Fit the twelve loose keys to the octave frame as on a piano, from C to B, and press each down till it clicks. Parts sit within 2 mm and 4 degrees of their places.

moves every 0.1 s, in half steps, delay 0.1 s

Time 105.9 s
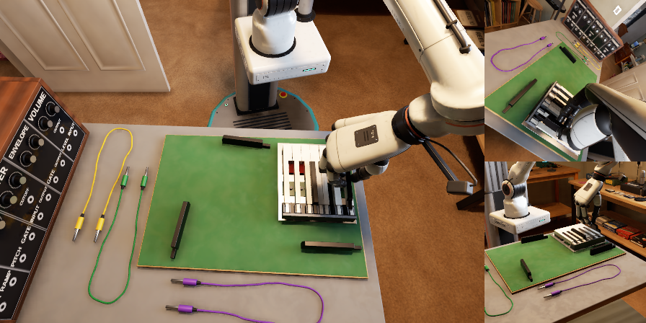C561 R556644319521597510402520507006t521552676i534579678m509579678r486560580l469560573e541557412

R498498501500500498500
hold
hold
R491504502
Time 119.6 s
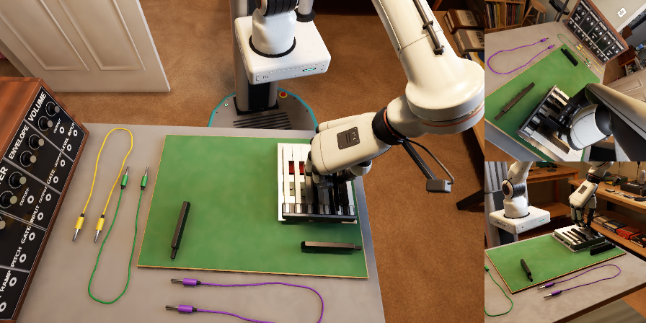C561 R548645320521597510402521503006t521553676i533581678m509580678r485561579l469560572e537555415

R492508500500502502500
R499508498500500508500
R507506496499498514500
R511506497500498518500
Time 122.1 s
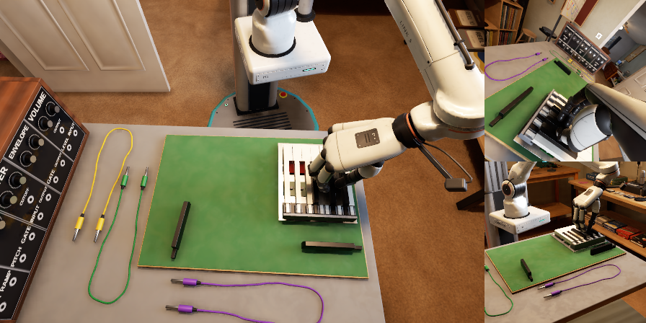C561 R549650320496600502400495501013t522550676i534585678m509584678r486561579l468560572e545557414

R506480501498504489500
R512486501499510477500t500501500m500501500r499499502l502498503
R516494502499512471500r500496505l501499504
R510502500499508479500r500497509l501499506
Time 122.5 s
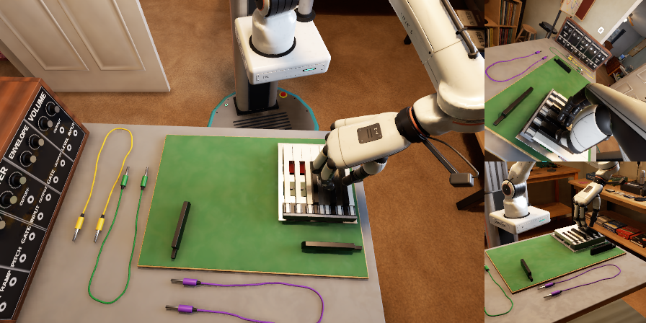C561 R552647320504600501400504505017t521546677i534585678m509584678r486561580l468559573e543556415

R501508502r500499505l502496506
R493514502r500500503l502497505
R489516502r500500503l501499505
R489518503l500501504
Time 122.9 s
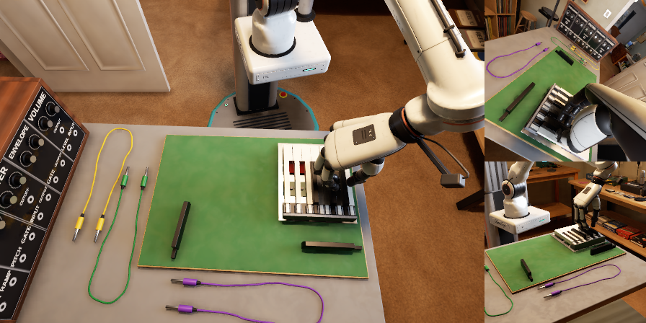C561 R554648319513599500401513509015t521548677i533583678m509584678r486558587l470555580e541555415

R491522504i501504501r500500503l500500502
R493522504i501506502m500504501r500500503l500500501
Ri501509503m500505502
Ri502511504m500507503
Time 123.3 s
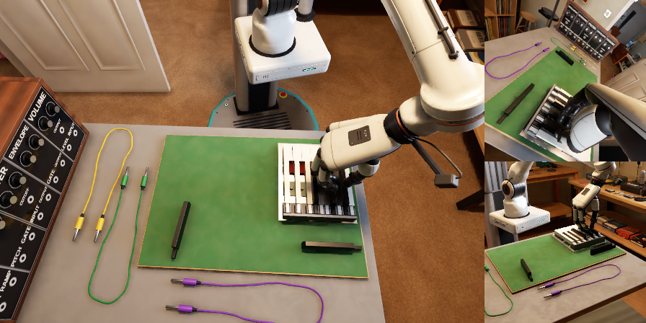C561 R552649319513599500401513508010t521548677i533578675m509581676r486557591l470556583e541555416

Ri502513504m500507503
R497514503i503514504m500508503
R491498502i503515505m500509504
R478480499i503516505
R441478490500502502500i502514504
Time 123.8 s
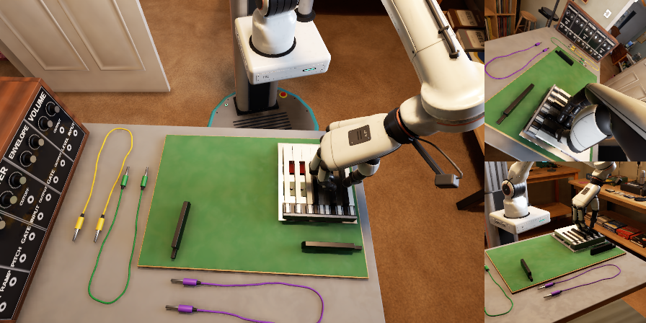C561 R551648319513599500401513509019t521548677i534588679m509588679r486557593l469556584e541555416

R408484480499502504500i499497499m500498499r500500501
R393494476501502504500i499492498m500496498l501500501
R391496476501502504500i499491497m500496498
R393498476501502506500m500497499
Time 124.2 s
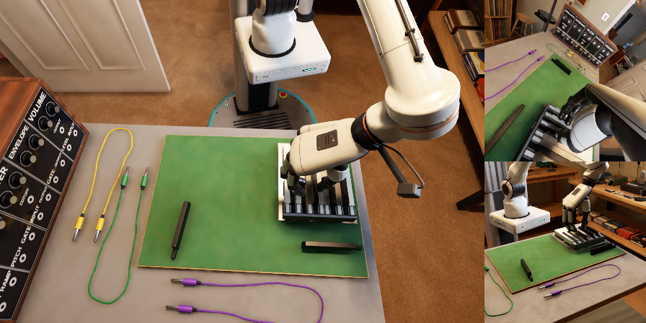C561 R532646314511599501401511510018t521548676i534588679m509587678r486557593l470556584e535554415

R395498475499502506500
R395498475499502506500
R393498476500502508500
R393498476500502508500
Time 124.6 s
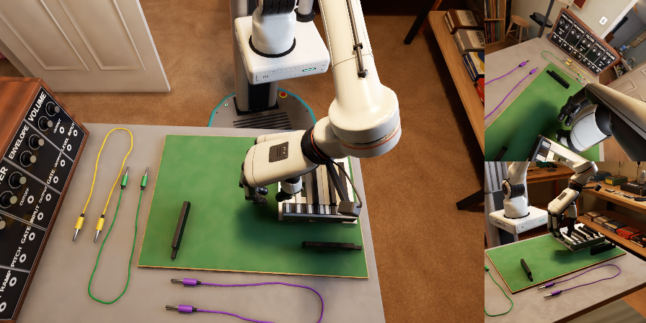C561 R509646309508600501401508511016t521548677i534585678m509585678r486558594l470556585e528556411

R393498474498502508500
R395498475499502506500
R397498475499502506500
R395498475498502508500
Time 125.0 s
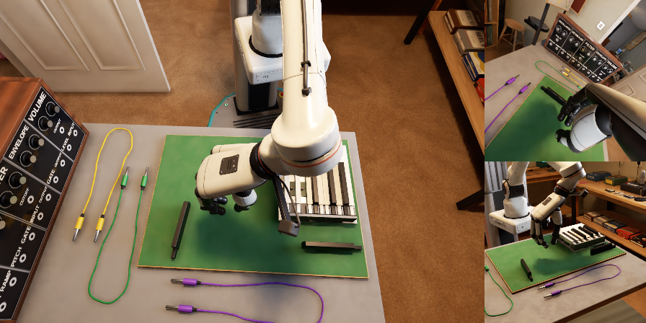C561 R486646303504600502401504513016t521548677i534585678m509585678r486557594l470556585e520560406

R396500477498500508500
R398514478501500506500
R407528478501502506500
R440536485
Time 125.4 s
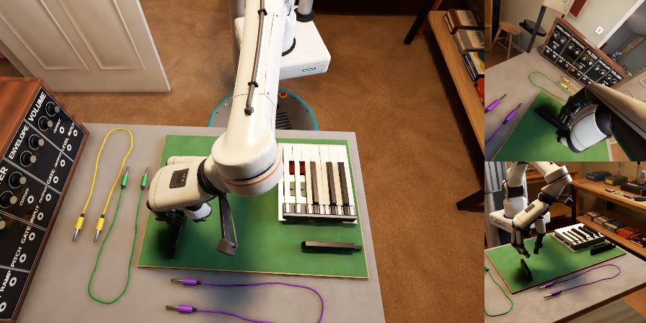C561 R463648297500600503401500513016t521548677i534585678m509585678r486558594l470556585e512568399

R475530494
R494516499
R502506500497500503500
hold
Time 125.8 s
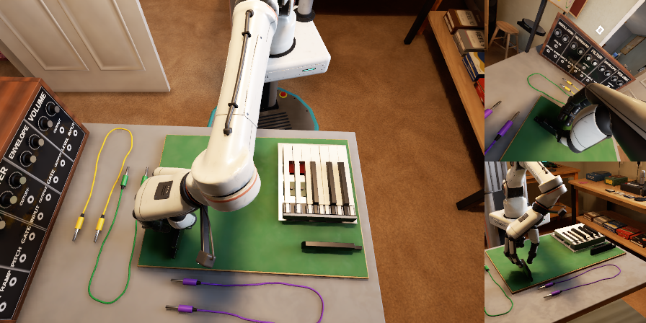C561 R457654296499600502401498514016t521548677i534585678m509585678r486558594l470556585e508573396

hold
R500496502
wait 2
R501496502
hold
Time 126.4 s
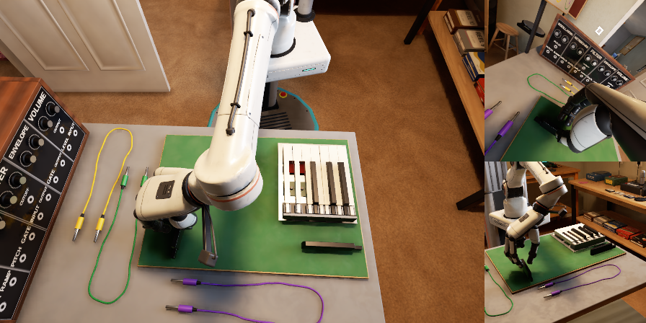C561 R457654296498600502401498514016t521548677i534585678m509585678r486558594l470556585e509573396

hold
hold
R501506502
R504514501500502500500
R504516501
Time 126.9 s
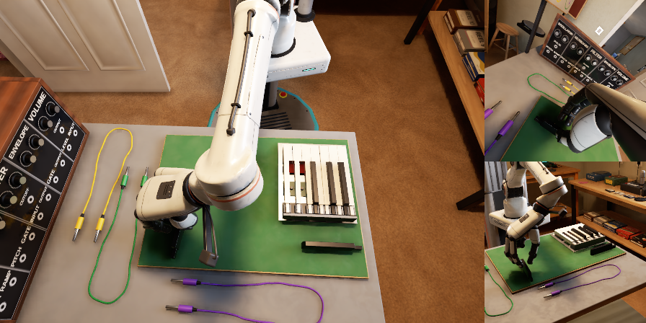C561 R457654296498600502401498514016t521548677i534585678m509585678r486558594l470556585e509573396

R501514502
R500510502
R500508502
hold
